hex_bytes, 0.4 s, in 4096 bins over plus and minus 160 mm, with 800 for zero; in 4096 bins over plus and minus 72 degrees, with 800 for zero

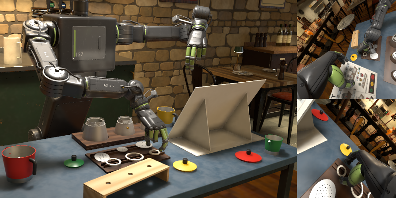R 56 519 1291, 3 100 -3, 75 -4 -66, 50, tips 15 14 124, 24 80 125, 6 80 125, -10 40 66, -21 39 60. L 183 236 1459, -1 100 1, 20 -1 98, 63, tips 15 -7 125, 24 -86 125, 7 -86 125, -10 -40 66, -22 -39 60. Base. Camera 567, 2 26 97, 100 -6 0

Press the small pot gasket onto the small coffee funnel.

80C7F68E38008008007A580080080080080080080080080080080080080080080080080080080080080056F800800800800800800800800800800800800800800800800800800
